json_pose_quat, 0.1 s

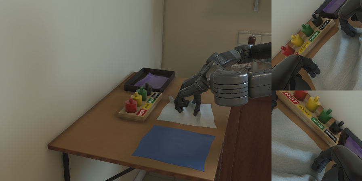R 484 -46 915, 2 0 -100, 98 20 2, 25, tips 15 26 124, 23 65 125, 6 66 125, -10 40 66, -21 39 59. L 442 137 949, 0 0 -100, -98 20 0, 50, tips 15 -14 124, 23 -79 125, 6 -79 125, -10 -40 66, -21 -39 59. Base. Camera 145 1395 1531, 37 -86 -36, -92 -40 1
{"right": {"position": [0.484, -0.046, 0.915], "rotation": [0.005, 0.633, 0.774, 0.006], "gripper": 0.025, "thumb": [0.015, 0.026, 0.124], "index": [0.023, 0.065, 0.125], "middle": [0.006, 0.066, 0.125], "ring": [-0.010, 0.040, 0.066], "little": [-0.021, 0.039, 0.059]}, "left": {"position": [0.442, 0.137, 0.949], "rotation": [0.000, 0.632, -0.775, 0.002], "gripper": 0.050, "thumb": [0.015, -0.014, 0.124], "index": [0.023, -0.079, 0.125], "middle": [0.006, -0.079, 0.125], "ring": [-0.010, -0.040, 0.066], "little": [-0.021, -0.039, 0.059]}, "base": [0.000, 0.000, 0.000]}

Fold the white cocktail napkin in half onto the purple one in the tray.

{"right": {"position": [0.488, -0.045, 0.914], "rotation": [0.006, 0.634, 0.774, 0.007], "gripper": 0.016, "thumb": [0.016, 0.036, 0.122], "index": [0.023, 0.061, 0.124], "middle": [0.006, 0.062, 0.124], "ring": [-0.010, 0.040, 0.065], "little": [-0.021, 0.039, 0.058]}, "left": {"position": [0.442, 0.137, 0.948], "thumb": [0.015, -0.015, 0.124], "ring": [-0.010, -0.040, 0.067], "little": [-0.021, -0.039, 0.060]}}
